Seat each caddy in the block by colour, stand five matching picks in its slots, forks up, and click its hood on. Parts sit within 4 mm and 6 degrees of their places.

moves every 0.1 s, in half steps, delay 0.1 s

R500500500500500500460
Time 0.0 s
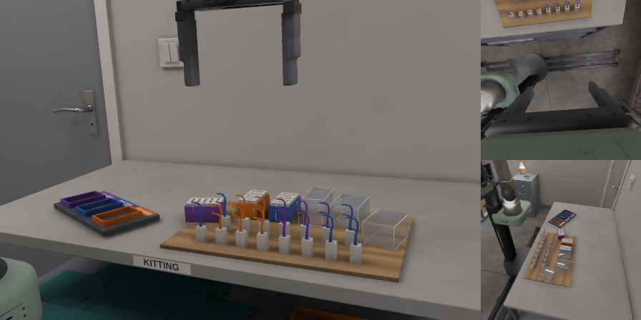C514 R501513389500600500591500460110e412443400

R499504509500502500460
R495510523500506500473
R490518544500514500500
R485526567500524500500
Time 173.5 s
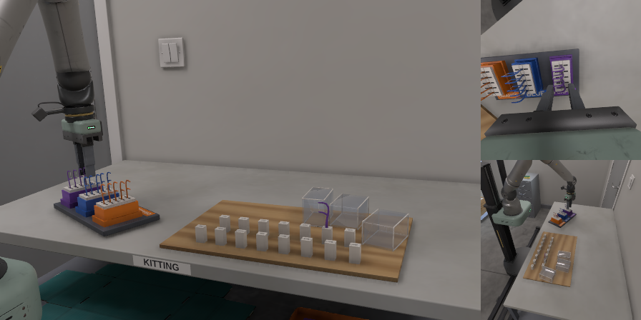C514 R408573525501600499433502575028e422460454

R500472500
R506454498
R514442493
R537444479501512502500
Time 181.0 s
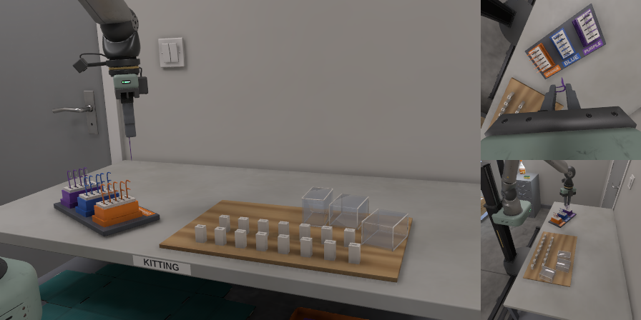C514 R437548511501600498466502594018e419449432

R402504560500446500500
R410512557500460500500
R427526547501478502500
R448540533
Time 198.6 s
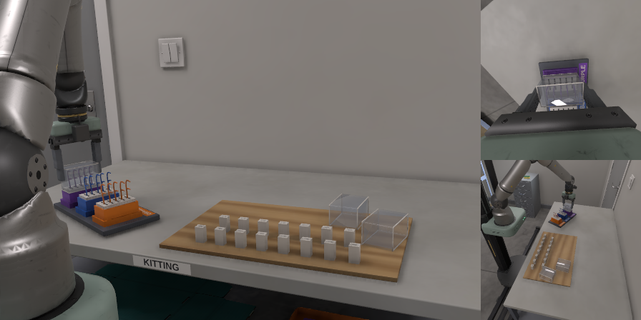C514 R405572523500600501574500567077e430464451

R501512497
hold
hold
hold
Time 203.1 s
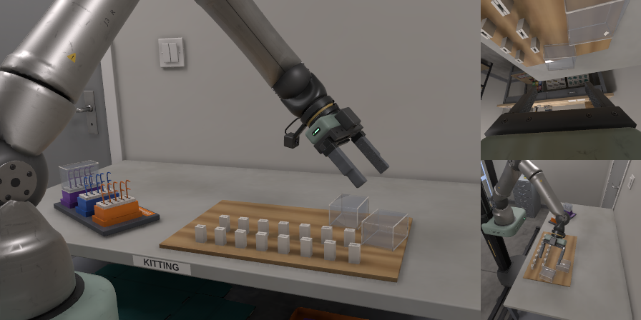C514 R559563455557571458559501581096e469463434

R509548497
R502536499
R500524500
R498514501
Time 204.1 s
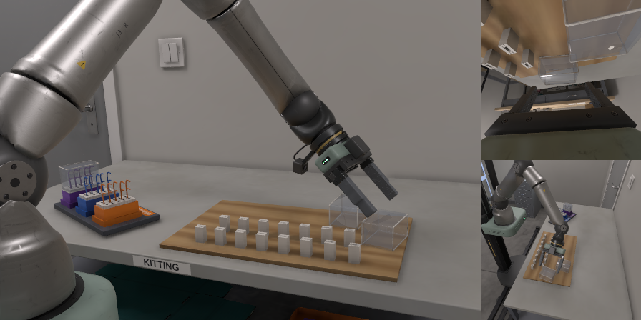C514 R561574454557571459558500581096e474470439

R498522494e509508501
R499534496499500498500
R500540500
R501536502
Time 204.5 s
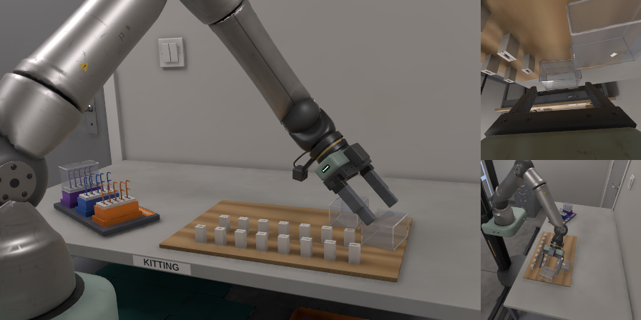C514 R561578453557571458559500581096e476472440

R500528500
hold
R500504500
hold
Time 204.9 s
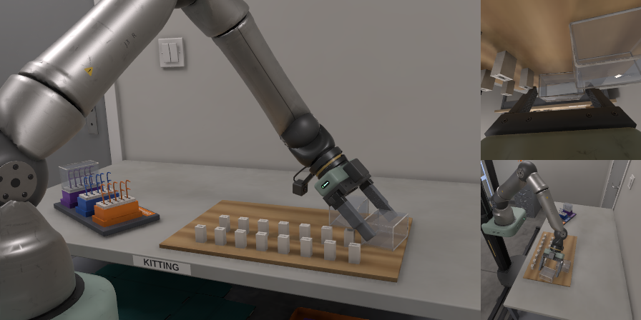C514 R561584453557570458559500581096e477475443

hold
R500500500500500500478
hold
hold
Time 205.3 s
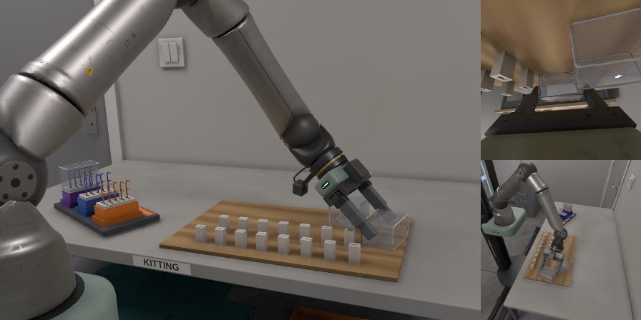C514 R561584453558570458559500581077e477475443

hold
R500496500
R500482500500500500496
R500462500
R496434501503502501500
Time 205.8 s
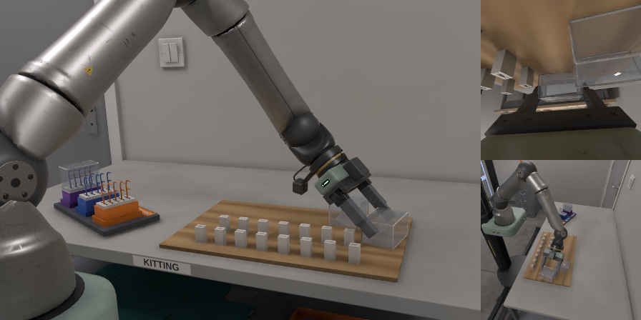C514 R561582453558570458558500581077e477474442

R487412505503502503500
R470402511509502514500
R449404518517504524500
R423422527523506530500
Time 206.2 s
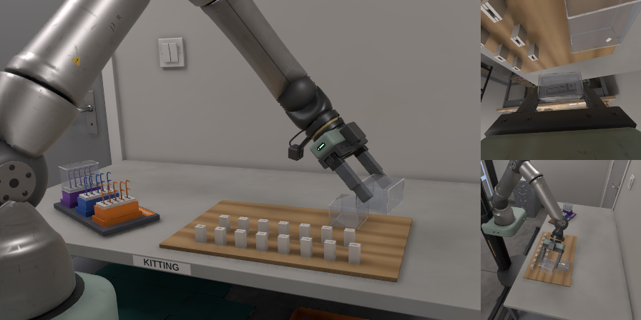C514 R557565454554575461559500580077e471464433

R399448539526506531500
R387476546526506533500
R379496547526506533500
R377504547526506533500
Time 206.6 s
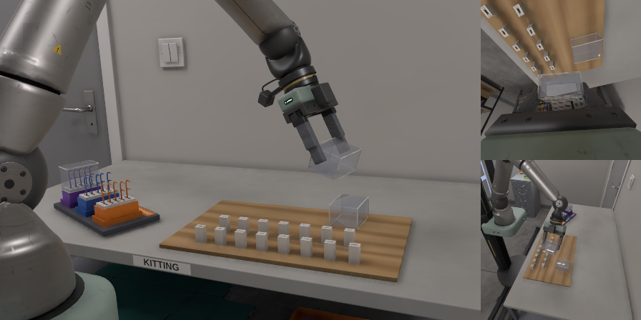C514 R537552462533591474563499578077e463454421

R375506548526506533500
R375506548527506535500
R375504548529506534500
R375502550528506532500
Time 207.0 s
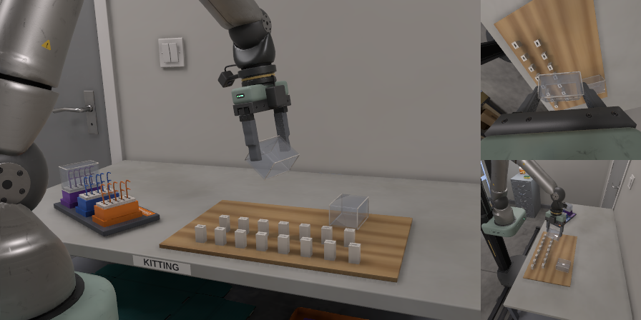C514 R510553472509599492566500575077e456449415

R377500549528506532500
R377500549530506532500
R375500548530506532500
R377498549530506532500
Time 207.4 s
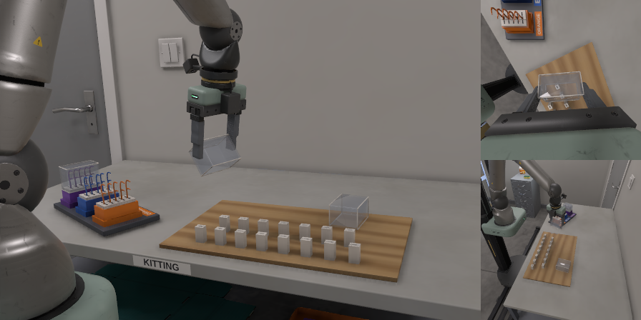C514 R483553482486598514569499572077e451446410

R379498549530506530500
R379498549530506530500
R377496549531506529500
R379494549531506529500
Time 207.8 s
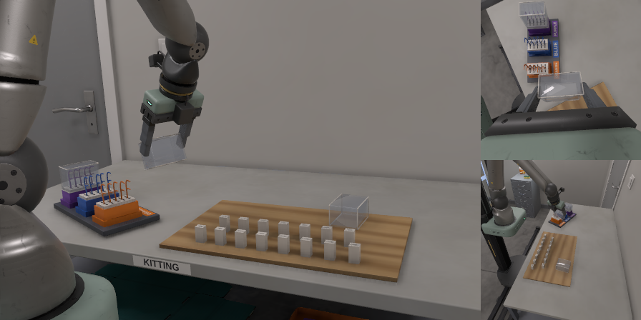C514 R456552493466587536572500569077e447445407

R382496545528506526500
R394500541517504517500
R406502533507502508500
R426512524e512508521
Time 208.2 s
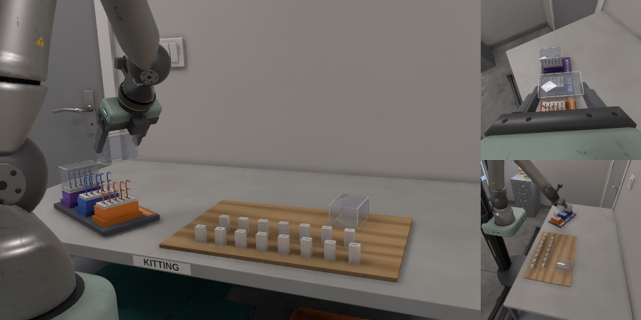C514 R431551503454572552575500567077e447445409

R451520517
R478524510
R492524501
R499518498
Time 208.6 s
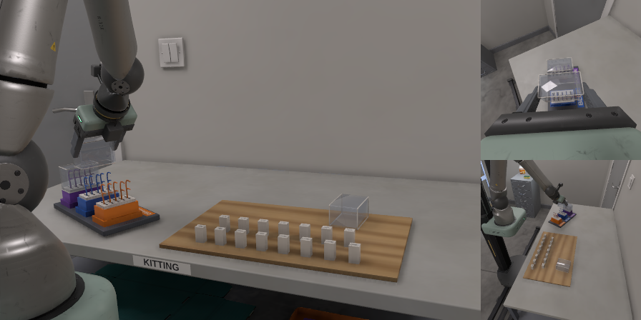C514 R419555507453571553575500566077e450447414

R500508500
hold
R500500500
hold
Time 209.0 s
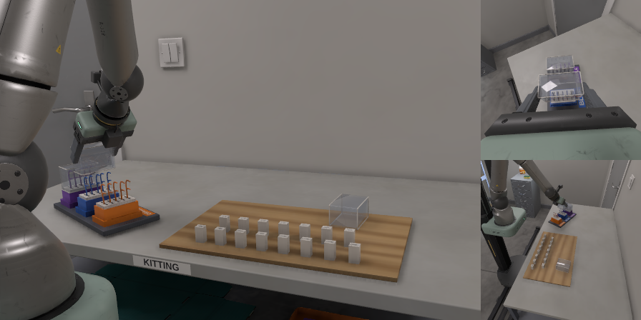C514 R419557507453571553575500566077e452448415

hold
R501506502
R501514502
R501526502
R500536500
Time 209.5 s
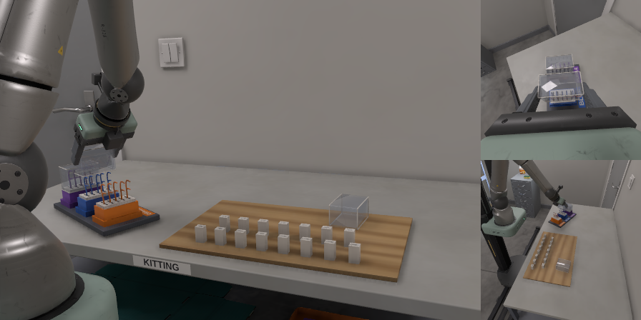C514 R419559507453571553575500566077e454449417

R500540500
R499538498
R499528498
R500516500
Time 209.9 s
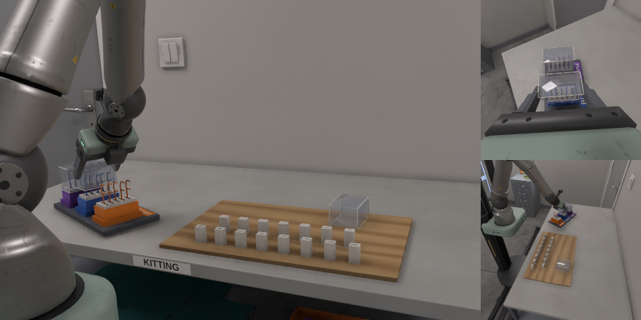C514 R419567507453570553575500566077e462454422

R500508500
hold
hold
hold
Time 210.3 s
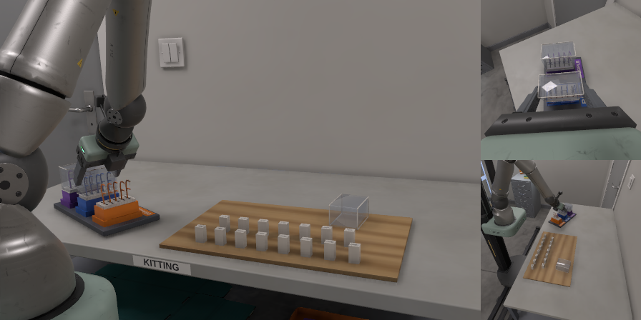C514 R419569507453570553575500566077e464456424

R501500502498498501500
R501502502
R501508502
R498512501
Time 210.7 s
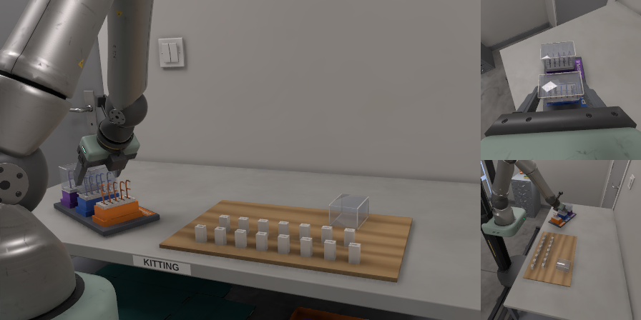C514 R419570507452571552574501567077e464456425

hold
hold
hold
R500510500500500500505
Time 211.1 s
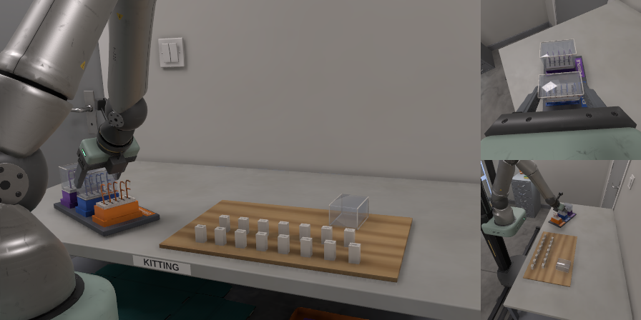C514 R419571507452571552574501567077e465457426

R500518500
R500524500499500498500
R498528501
R499528503
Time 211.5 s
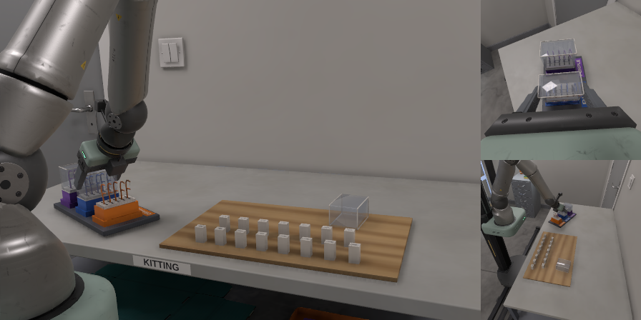C514 R419572507452570553574500567078e466457427

hold
hold
R500514500497500499500e509508507
R502508499e509506501
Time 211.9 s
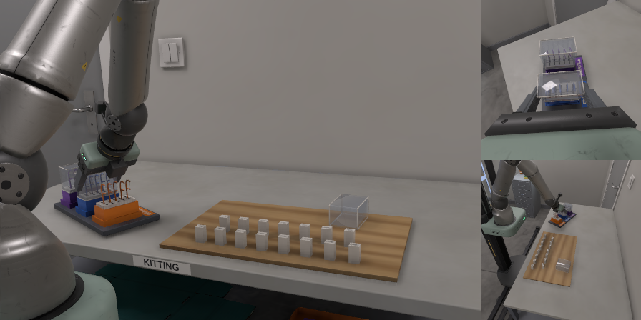C514 R419573507452570553574500567077e466458427

hold
hold
hold
hold
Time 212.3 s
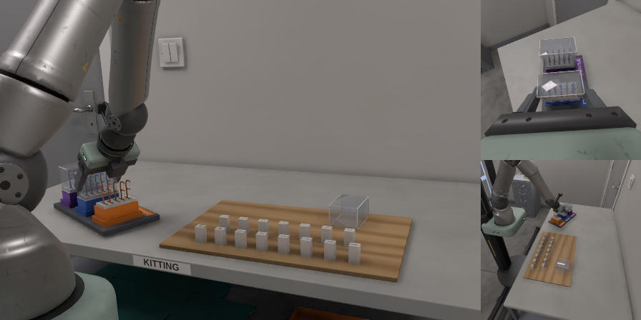C514 R419573507452570553574500567077e467458427

R500500500500500500500
hold
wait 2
R501500502500500500519
hold
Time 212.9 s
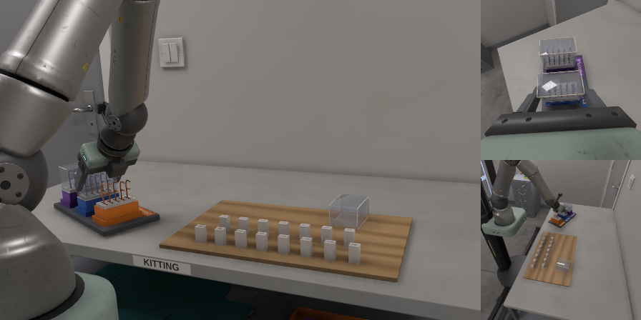C514 R419573507452570553574500567077e466458427

hold
hold
R500496500
R499484498
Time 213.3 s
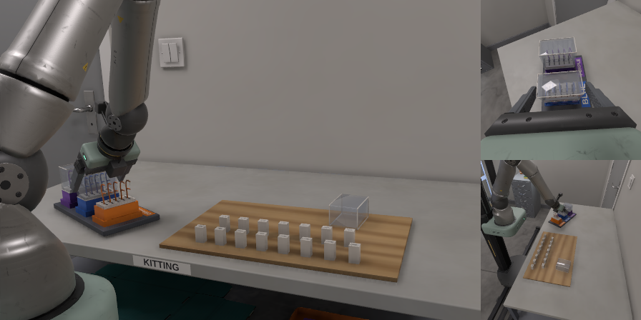C514 R419572507452570553574500567096e467458427

R501466497
R508446499
R525436498
R557446487500496500500
